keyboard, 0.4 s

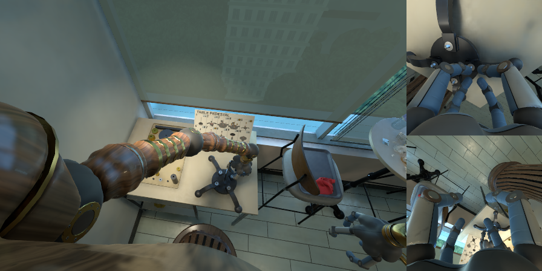R 554 769 31, 0 100 0, -95 0 31, 80, tips 0 -50 179, 50 0 179, 0 50 179, -50 0 179. L 212 1098 420, -15 99 -6, 34 11 94, 25, tips 0 24 177, 21 0 176, 0 -20 176, -23 0 176. Base. Camera 2052, 0 84 55, 100 0 0

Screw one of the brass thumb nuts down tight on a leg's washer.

R> x1 L> d21 r16 w8 z10 thumb 0 5 2 index 8 0 4 middle 0 -9 4 ring -7 0 4
